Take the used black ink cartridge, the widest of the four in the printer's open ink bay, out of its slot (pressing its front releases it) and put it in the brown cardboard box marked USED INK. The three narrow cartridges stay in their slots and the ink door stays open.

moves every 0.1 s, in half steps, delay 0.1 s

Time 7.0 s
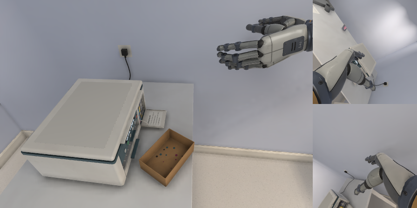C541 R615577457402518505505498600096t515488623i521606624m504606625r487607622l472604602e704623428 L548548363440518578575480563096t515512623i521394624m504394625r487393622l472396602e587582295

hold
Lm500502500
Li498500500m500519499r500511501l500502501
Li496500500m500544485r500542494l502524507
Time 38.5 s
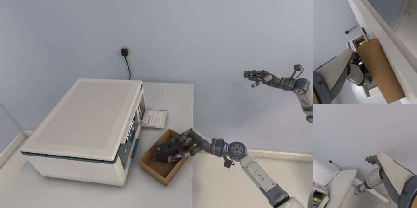C541 R615644457402518505505498600096t515488623i521606624m504606625r487607622l472604602e704690428 L510653357404521480521500402037t515489624i515418626m507457573r490460563l479461559e595649287

L520458504m500500501r500500502
L526436507r500500502
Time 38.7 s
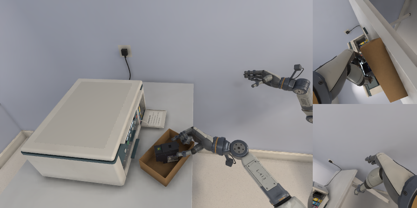C541 R615644457402518505505498600096t515488623i521606624m504606625r487607622l472604602e704690428 L512649357404521480521500402037t515489624i515418626m507457574r490460564l479461559e595648287

L533422508
L537412509r500500501e484488512
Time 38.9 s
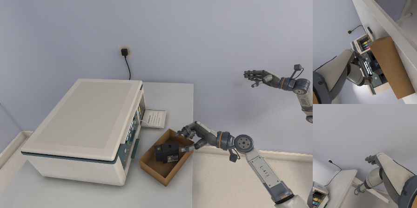C541 R615644457402518505505498600096t515488623i521606624m504606625r487607622l472604602e704690428 L515640358404521480521500402037t515489624i515418626m507457574r490460565l479461559e594646287

L532430506
L516466503
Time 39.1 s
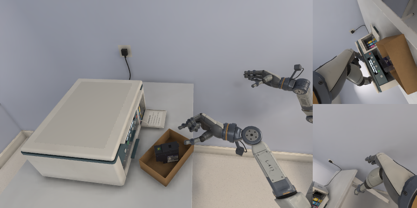C541 R615644457402518505505498600096t515488623i521606624m504606625r487607622l472604602e704690428 L519632359404521480521501402037t515489624i515418626m507457574r490460566l479461559e592645289

hold
hold
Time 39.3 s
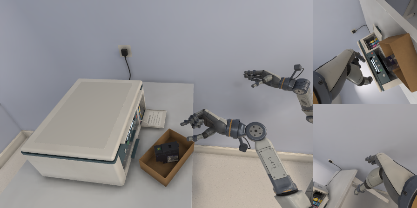C541 R615644457402518505505498600096t515488623i521606624m504606625r487607622l472604602e704690428 L519631359404521480521501402037t515489624i515418626m507457574r490460566l479461559e592645289

hold
hold
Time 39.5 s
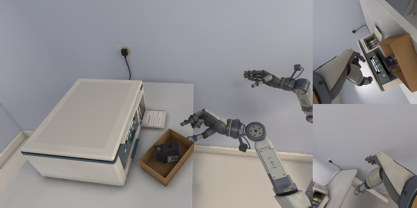C541 R615644457402518505505498600096t515488623i521606624m504606625r487607622l472604602e704690428 L519631359404521480521501402037t515489624i515418626m507457574r490460566l479461559e592645289

hold
hold
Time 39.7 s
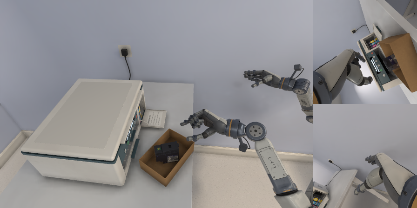C541 R615644457402518505505498600096t515488623i521606624m504606625r487607622l472604602e704690428 L519631359404521480521501402037t515489624i515418626m507457574r490460566l479461559e592645289

hold
hold
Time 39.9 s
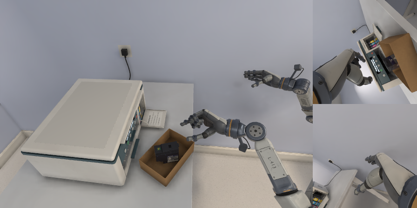C541 R615644457402518505505498600096t515488623i521606624m504606625r487607622l472604602e704690428 L519631359404521480521501402037t515489624i515418626m507457574r490460566l479461559e592645289

done
